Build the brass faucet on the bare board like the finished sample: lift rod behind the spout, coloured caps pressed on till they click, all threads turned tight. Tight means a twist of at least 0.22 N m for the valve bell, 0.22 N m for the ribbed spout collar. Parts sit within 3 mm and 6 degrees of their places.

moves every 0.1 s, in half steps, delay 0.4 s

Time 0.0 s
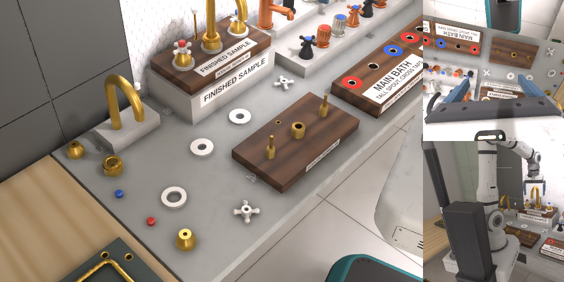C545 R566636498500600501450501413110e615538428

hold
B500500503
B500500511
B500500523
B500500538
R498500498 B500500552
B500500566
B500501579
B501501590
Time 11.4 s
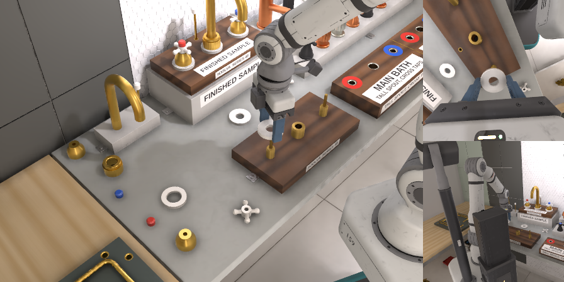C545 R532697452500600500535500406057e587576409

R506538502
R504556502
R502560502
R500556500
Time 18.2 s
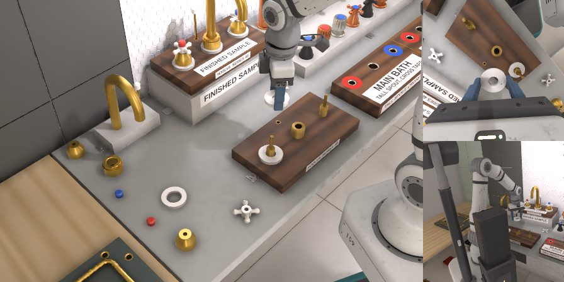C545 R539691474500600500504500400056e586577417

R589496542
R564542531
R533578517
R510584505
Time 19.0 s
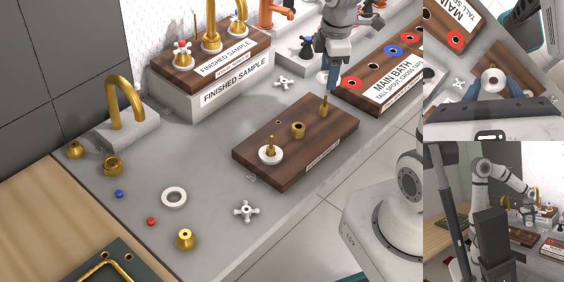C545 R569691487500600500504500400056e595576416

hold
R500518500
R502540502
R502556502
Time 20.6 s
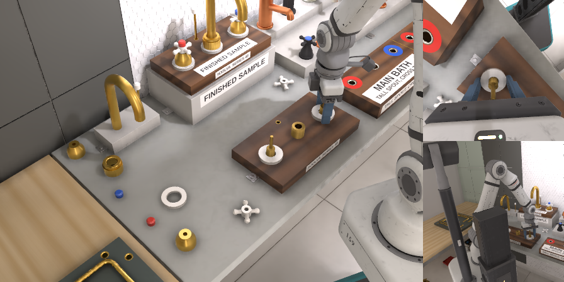C545 R569717488500600500504500400056e588583436

hold
hold
hold
hold
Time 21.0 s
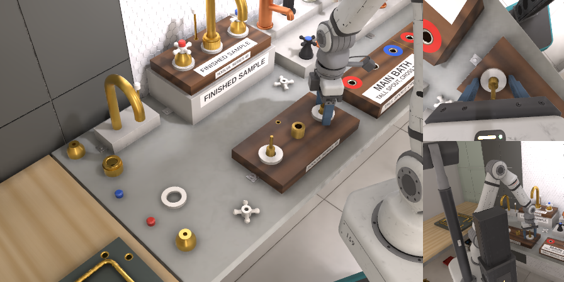C545 R569717488500600500504500400067e588583436

R494474499
R480448496500500500504
R446440493
R414450491
R395460483
R394466473
R397480459
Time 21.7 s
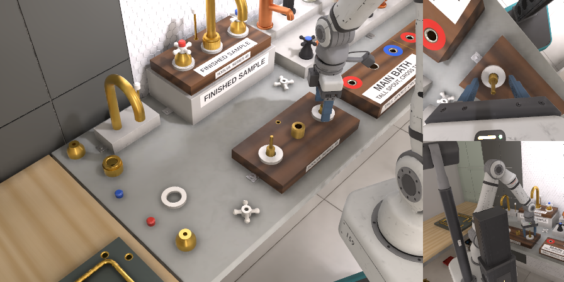C545 R568712487500600500504500400069e589581432

R398494447
R403506436
R410512428
R412516426
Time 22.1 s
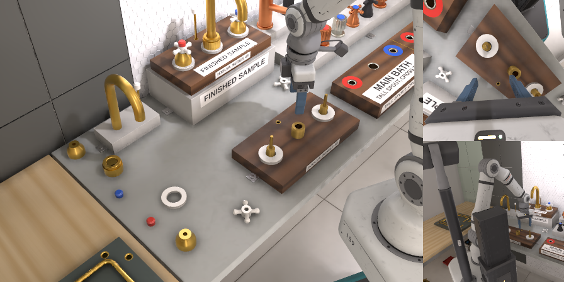C545 R548703484501600500504500400071e584580426

R412518426
R412518426
R412518424500500502500
R412520424
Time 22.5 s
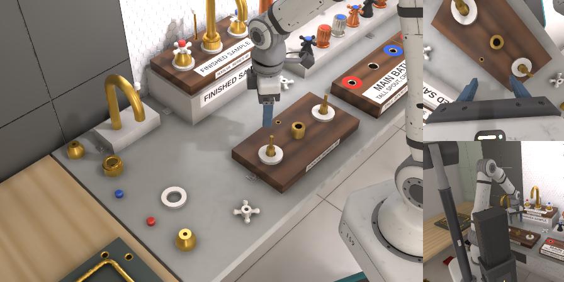C545 R528703471501600500504500400071e577581423

R410520426
R410518426
R412518426
R412518426
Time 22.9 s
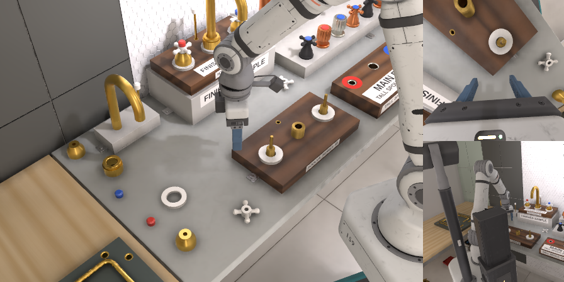C545 R510706455501600500504500400071e567583420

R414518428
R429514440
R447510457
R472506478
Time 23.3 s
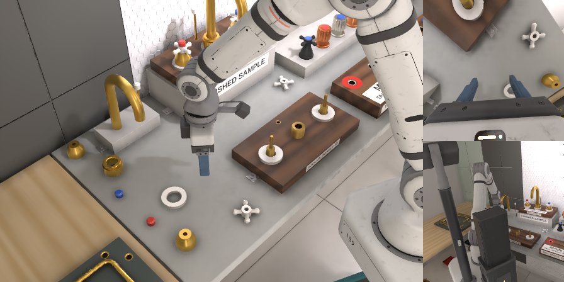C545 R492710439500600500504500400071e555587415

hold
hold
hold
hold
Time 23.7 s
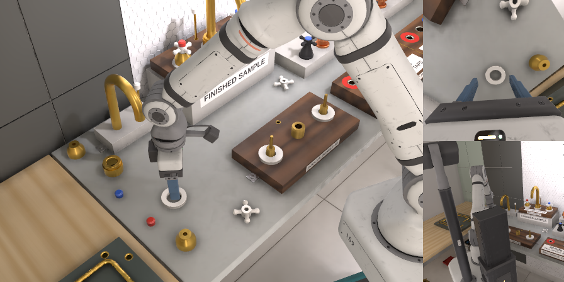C545 R477713427500600500504500400071e545593411

R502522502
R506544504
R504556504
R502548502
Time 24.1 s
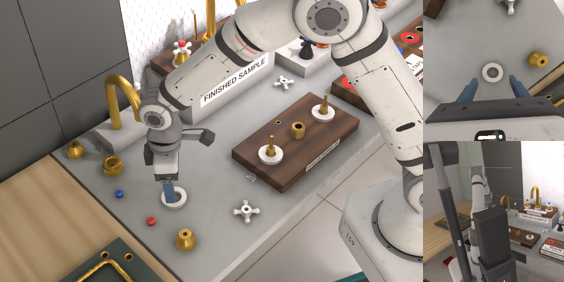C545 R476713426500600500504500400071e545593411

R502528500
R500510500
R500500500
R500500500500500500460
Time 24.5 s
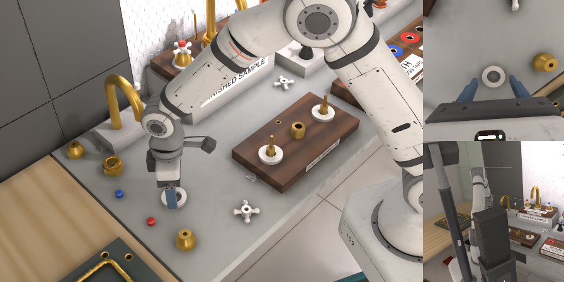C545 R476721426500600500504500400071e541596412

R500500500500500500460
R500500500500500500460
hold
R500500500500500500460
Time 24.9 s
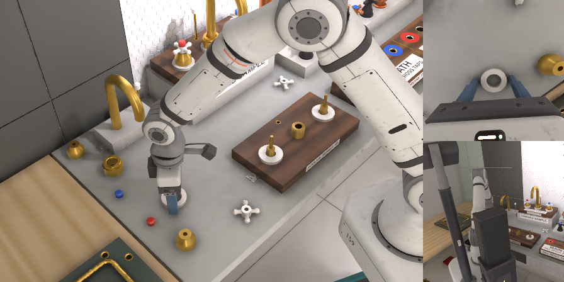C545 R477724426500600500504500400071e539598412

R500498500500500500490
R502494500500500500490
R508474505500500500490
R517452513
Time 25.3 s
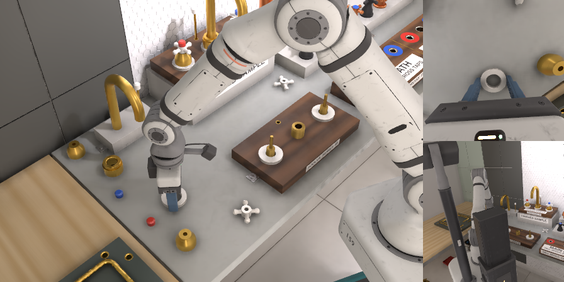C545 R477725426500600500504500400056e539598412

R543448536
R569456558
R586464570
R588466570
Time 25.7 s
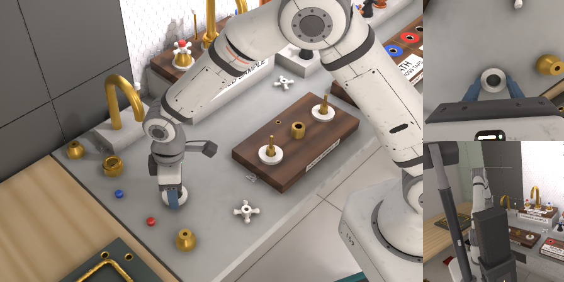C545 R477721427500600500504500400055e540597412

R588468570
R588466572
R588466572
R588466572
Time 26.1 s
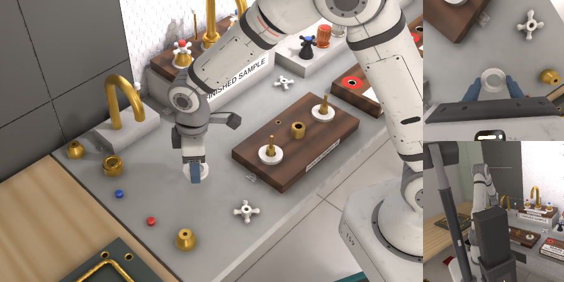C545 R492712439499600500504500400055e552589415

R588468572
R590470570
R597480560
R602492551
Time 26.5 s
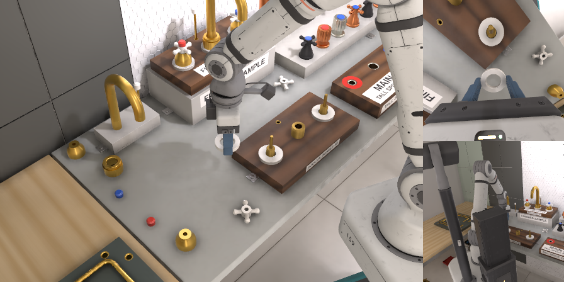C545 R510706454499600500504500400055e566583419

R606510533
R605526515
R588532501
R564526497
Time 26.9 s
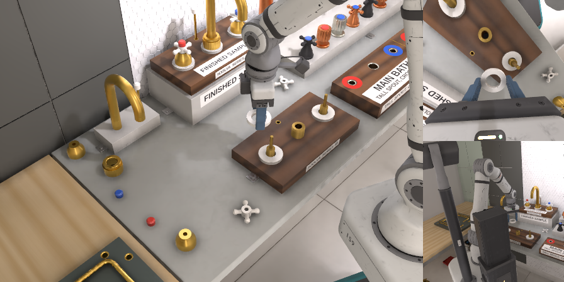C545 R529700467499600500504500400055e578580420

R534514499
hold
hold
hold
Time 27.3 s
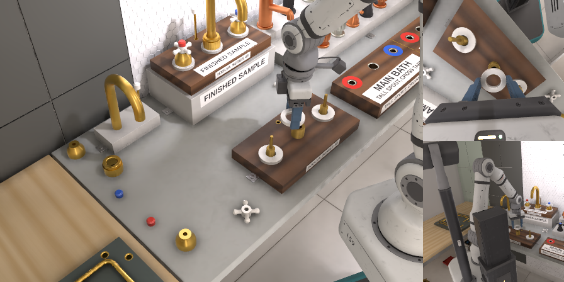C545 R548705470499600500504500400055e586578420

hold
R498514498
R498528496
R498536498
R500536500
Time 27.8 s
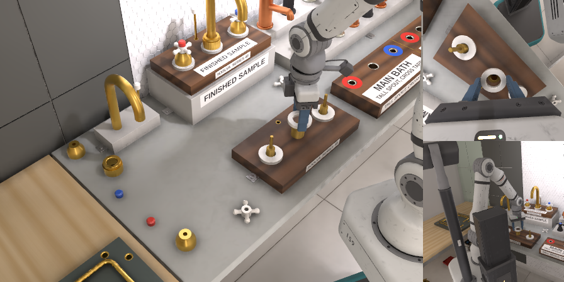C545 R551706470500600500504500400055e587578420

R500534500
R500530500
R500518500
hold
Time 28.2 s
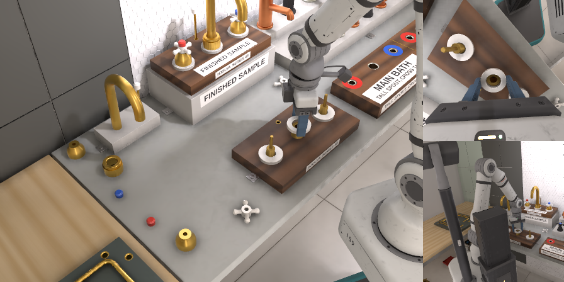C545 R551711470500600500504500400055e584579423

hold
R500500500500500500513
hold
hold
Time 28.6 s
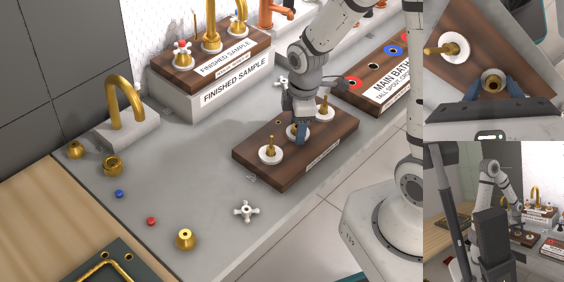C545 R551717470500600500504500400055e581581428

hold
hold
hold
R500474500
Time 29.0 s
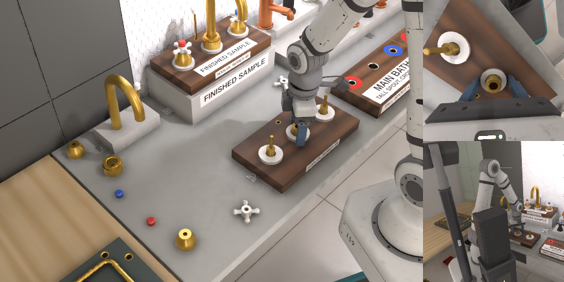C545 R551717470500600500504500400068e581581428

R496446498500500500490
R482426480
R463426461
R445436441
R436452430
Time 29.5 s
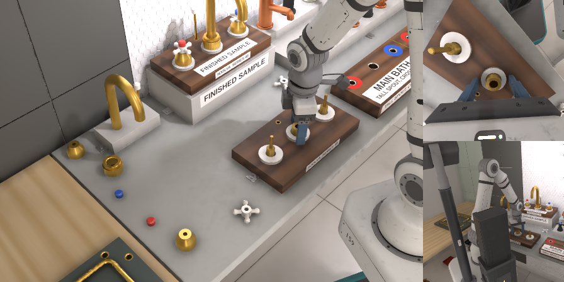C545 R551714470500600500504500400068e582581426

R428470424
R424486421
R425502419
R425512419
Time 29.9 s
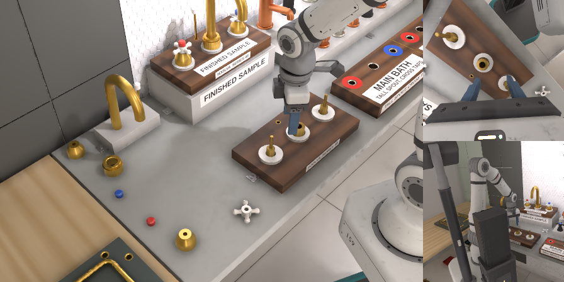C545 R543700461500600501504501400058e588576413

R425516419
R425518419
R423518419
R423518419
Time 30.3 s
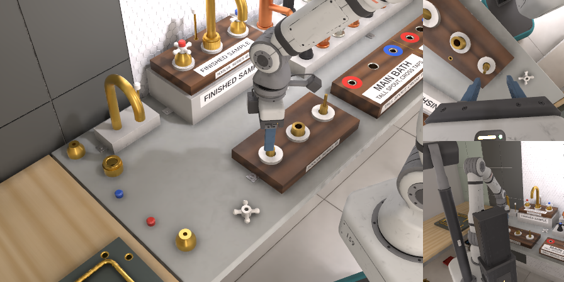C545 R528697444500600501504500400058e587576408

R423518419
R425520419
R425520419
R423522419500500500500
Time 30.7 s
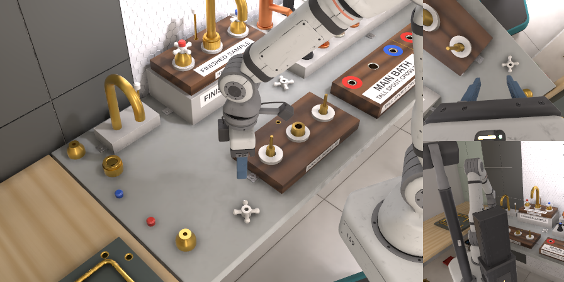C545 R512700427500600500504500400058e578578407

R425526419
R430530426
R452538450
R476542474
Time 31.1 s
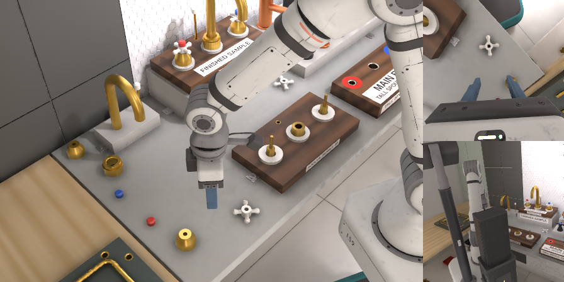C545 R497704411500600500504500400058e566581403

R493530493
R498512498
hold
hold
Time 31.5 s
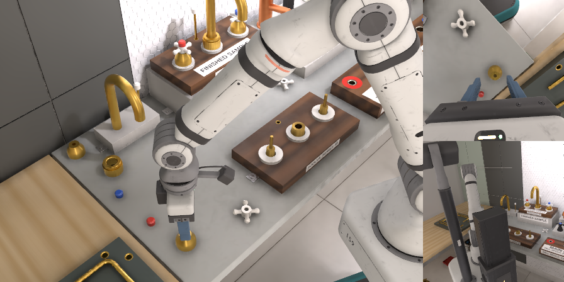C545 R485711397501600501504501400058e553587398

R502522500
R502546500
R502556500
R500548500500500500460
R500528500500500502460
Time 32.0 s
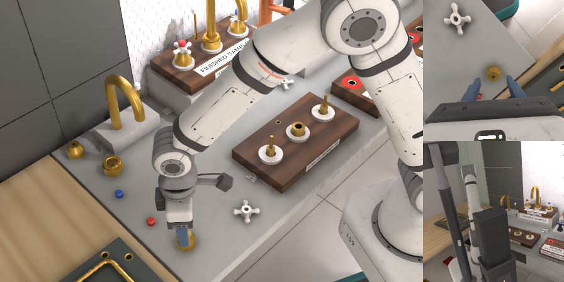C545 R484713397500600500504500400058e550589397

R500510502500500502460
hold
R502498500500500500460
R500500500500500500490
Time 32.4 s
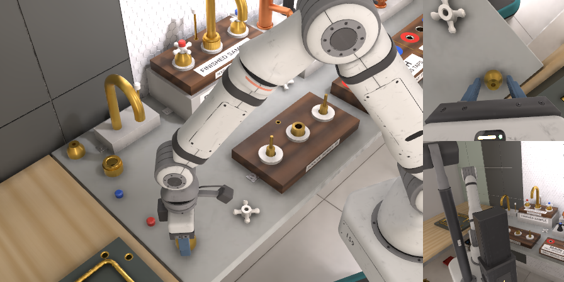C545 R485723397500600500504500400058e544593397

R500496500500500500490
R500474500500500500490
R504448502500498500500
R520432522500488500500
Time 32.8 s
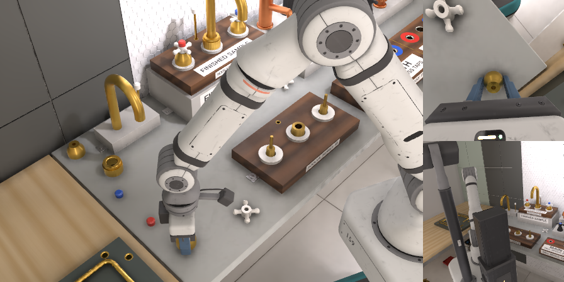C545 R485725397500600500504500400043e543593398

R540432544500476500500
R559444563498466500500
R570458572500462498500
R572466574500460498500
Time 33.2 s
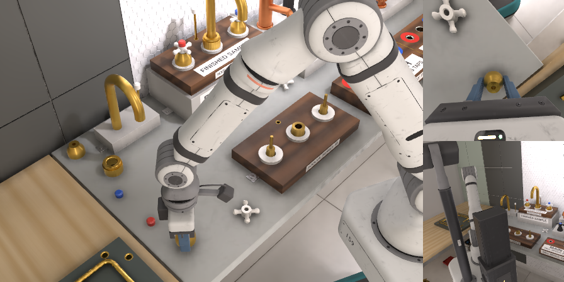C545 R485720397500600500505500400043e547591398

R572468576500458500500
R572468576500458500500
R574468577502460500500
R572468576502460500500
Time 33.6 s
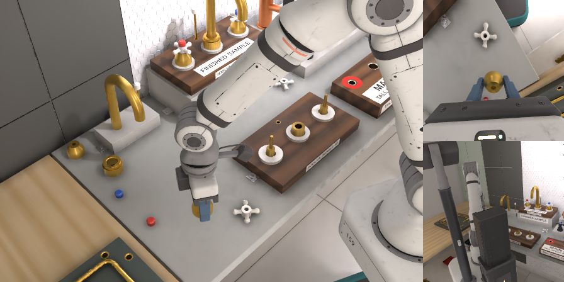C545 R496708409500600499526500403043e561583402

R572468576502458500500
R574472578500458498500
R574478578500458498500
R574486578500458500500
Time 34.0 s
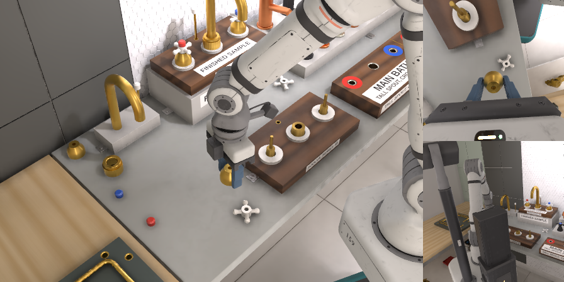C545 R510702425499600499553500415043e575578406

R573490580502458500500
R575496581502458498500
R575502581502458498500
R575504581500458500500
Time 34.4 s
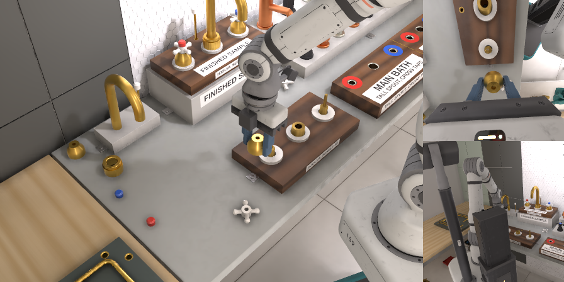C545 R525696441500600499575500434043e586576407

R575506581500458500500
R575504583502458500500
R573506580502460498500
R573506580502460498500
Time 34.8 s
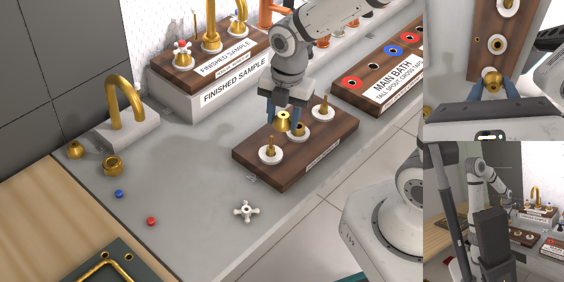C545 R541695457500600500591500459043e591575408

R572506578500460500500
R559504563500468500500
R540502546502478500500
R520502524502488498500
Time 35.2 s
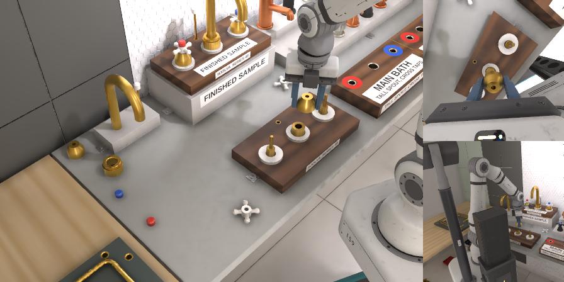C545 R556696474499600499599501488043e592576414

R507500511
hold
hold
R500516498
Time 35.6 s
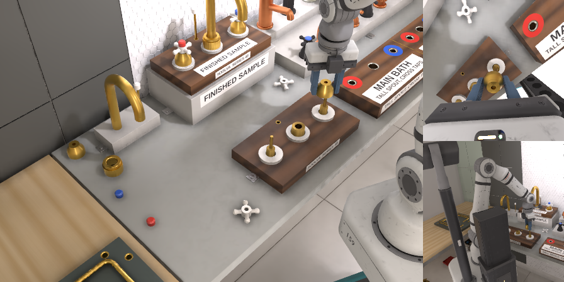C545 R568697487499600500599501510043e593577421

R502536496
R502548496
R500548500
R500544500
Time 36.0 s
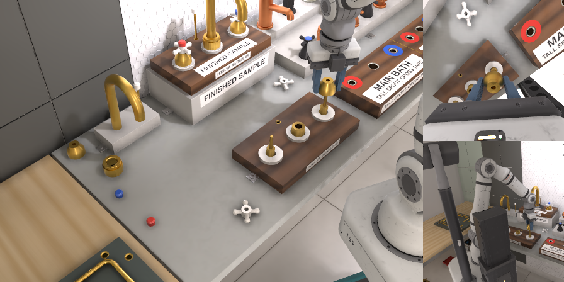C545 R569698488500600500599500512043e593578422

R500536500
R500530498
R500524498
R500514500
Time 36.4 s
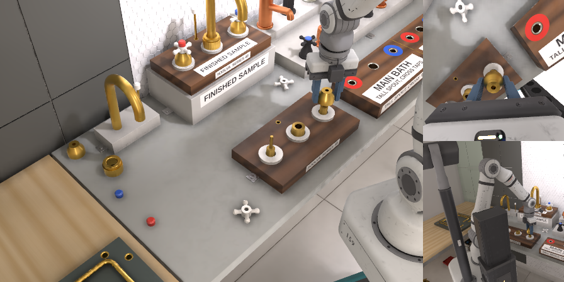C545 R569706488500600500599500512043e591580428

hold
hold
R498502500500546500500
R498502500500592500500
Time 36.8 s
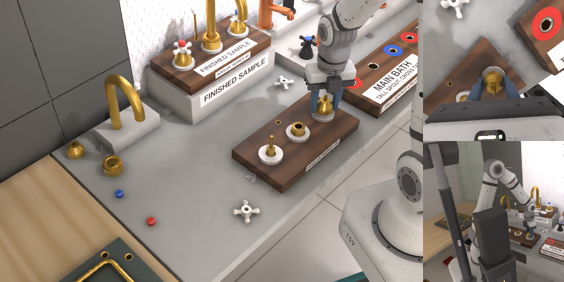C545 R569713488500600500599500512044e589582433

R498502500500616500500
R500502500500618500500
R500502500500620498500
R500502500500620498500
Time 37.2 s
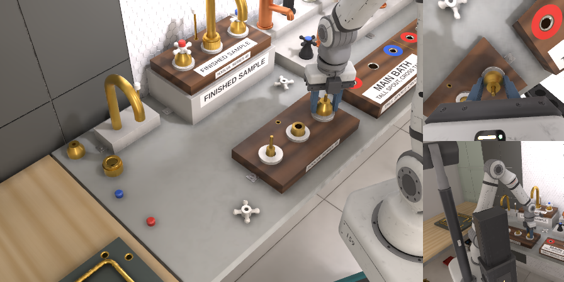C545 R569714488500600500600500502043e589582434

R500502498500620498500
R500502498500618500500
R500502498498618500500
R500502498498620500500
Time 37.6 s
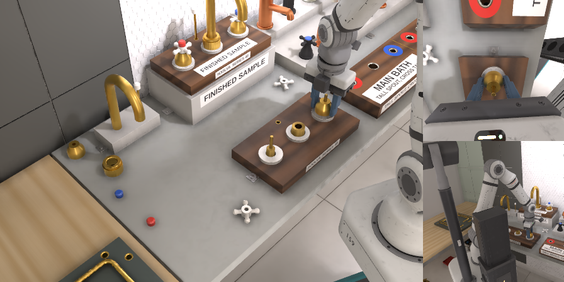C545 R569714488500600500569500428043e589582434

R500502498498620498500
R500502498498618498500
R500502498498618500500
R500502498500620500500
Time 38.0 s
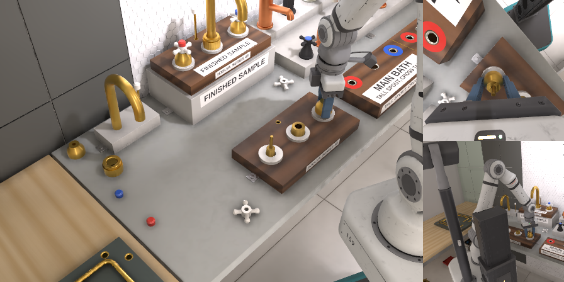C545 R569714488500600500493500400043e589582434

R500502496500620500500
R500502496500618500500
R498502496500618500500
R498502496498620500500
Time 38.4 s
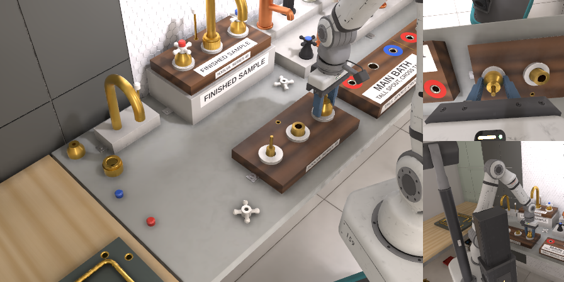C545 R569714488500600500421500438043e589582434

R498500496498620500500
R498500496498620500500
R498500496498618500500
R498500498498618500500
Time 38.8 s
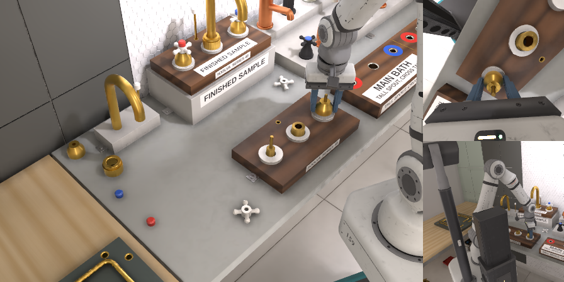C545 R569714488500600501401500517043e589582434

R498500498498618500500
R498500498498620500500
R498500498498620500500
R498500498498620500500
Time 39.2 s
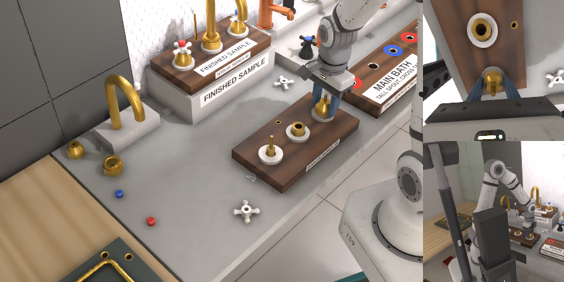C545 R570714488500600501447499585043e589582434

R498500498498618500500
R498500498498610500500
R498500500498572500500
R498500500498530500500
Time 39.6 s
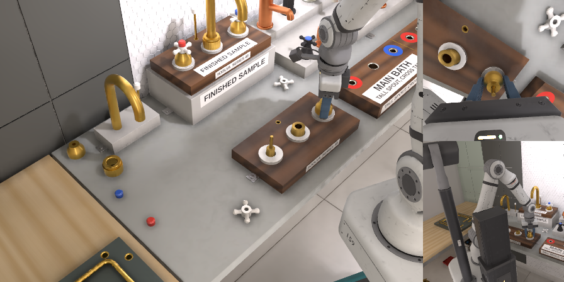C545 R570714488500600501527499596043e589582434

hold
hold
R498500500500500500510
R498500500500500500509
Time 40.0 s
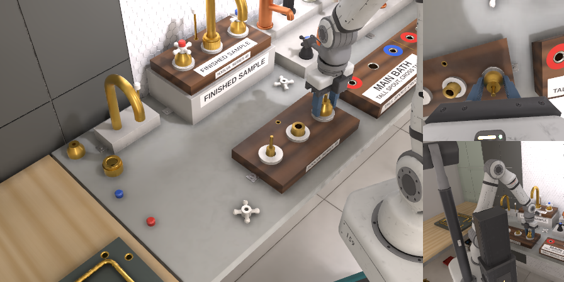C545 R570714488500600500584500555043e589582434

hold
hold
R500500500500492500500
R500500500500452500500
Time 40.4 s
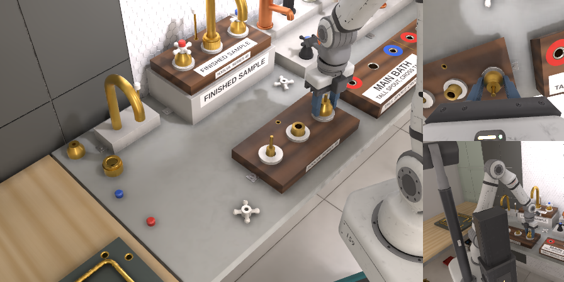C545 R569714488500600500585500552047e589582434

R500500500500408502500
R500500498500386502500
R500500500500380500500
R500500500500380500500
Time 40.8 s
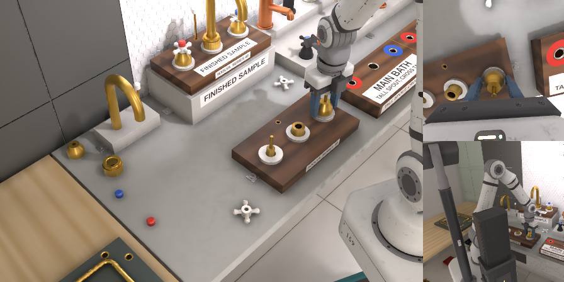C545 R569714488500600500584500554052e589582434

R500500500500380500500
R500500500500380502500
R500500500500378500500
R500500500500380500500
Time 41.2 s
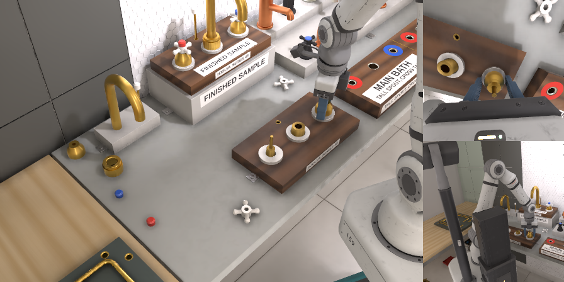C545 R569714488500600500527500596052e589582434

R500500500500380500500
R500500500498380500500
R500500500498380500500
R500500500500380502500
